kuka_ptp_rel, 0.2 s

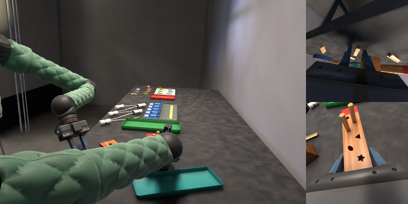R joints 73 44 -92 96 -59 41 -62, 788 -54 17, -1 79 -61, 100 1 0, 71. L joints 54 44 -86 141 -153 68 50, 500 -5 18, 43 -48 -77, 74 67 0, 32. Torso joints 693. Camera 675 -818 437, 10 96 -25, 99 -10 4

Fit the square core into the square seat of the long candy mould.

R: PTP_REL {A1 -0.07, A2 -0.07, A3 0.04, A4 -0.06, A5 0.05, A6 0.01, A7 -0.03}
R: GRIP(31.4)
L: PTP_REL {A1 0.01, A2 0.00, A3 -0.01, A4 -0.08, A5 0.12, A6 -0.06, A7 -0.04}
L: GRIP(0.0)
